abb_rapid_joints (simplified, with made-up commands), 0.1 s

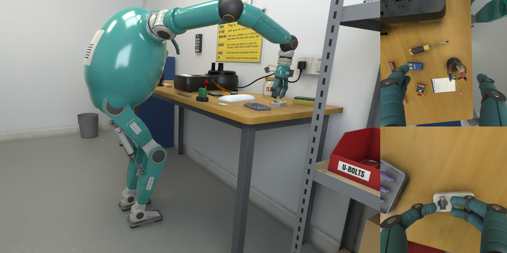R joints 89 95 -90 71 115 -69 -30, 472 -570 784, -4 9 -100, 93 37 0, 23, tips 0 -21 130, 12 19 131, -12 19 131. L joints -9 115 56 130 118 -90 43, 334 295 990, 1 0 -100, -98 22 0, 126, tips 0 75 146, 12 -74 147, -12 -74 147. Torso joints 393. Base. Camera -420 -1333 936, 49 83 -26, 87 -50 3
T_ROB_R: MoveAbsJ [89.2,94.7,-89.6,71.4,115.0,-69.1,-30.0], v10, fine, tool0;
T_ROB_R: g_MoveTo 23.0;
T_ROB_R: Set_thumb [0.0,-20.8,129.5];
T_ROB_R: Set_index [11.5,19.2,130.6];
T_ROB_R: Set_middle [-11.5,19.4,130.6];
T_ROB_L: MoveAbsJ [-9.0,115.2,56.0,129.6,118.4,-89.8,43.3], v10, fine, tool0;
T_ROB_L: g_MoveTo 126.1;
T_ROB_L: Set_thumb [0.0,74.8,145.7];
T_ROB_L: Set_index [11.5,-74.2,146.6];
T_ROB_L: Set_middle [-11.5,-74.0,146.6];
Set_torso [393.2];
Set_base [0.0,0.0,0.0];

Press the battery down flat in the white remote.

T_ROB_R: MoveAbsJ [90.4,95.9,-88.6,73.2,114.2,-69.8,-28.6], v100, fine, tool0;
T_ROB_R: g_MoveTo 59.4;
T_ROB_R: Set_thumb [0.0,-39.8,140.5];
T_ROB_R: Set_index [11.5,41.1,145.6];
T_ROB_R: Set_middle [-11.5,40.4,145.6];
T_ROB_L: Set_thumb [0.0,74.7,145.7];
T_ROB_L: Set_index [11.5,-73.6,146.8];
T_ROB_L: Set_middle [-11.5,-74.1,146.6];
